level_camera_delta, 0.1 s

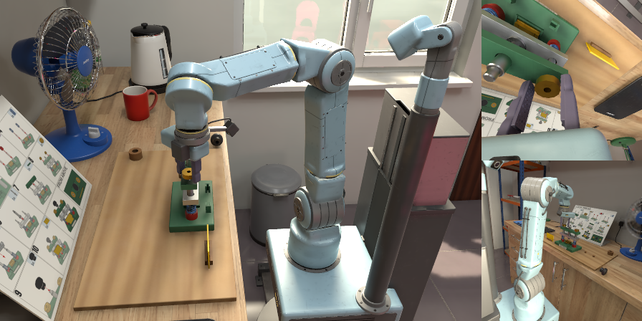R -89 511 726, 0 100 0, 74 0 -67, 37. Base. Camera 664, 1 54 84, 100 -1 0

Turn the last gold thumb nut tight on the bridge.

R503499508500443500500 B500500500
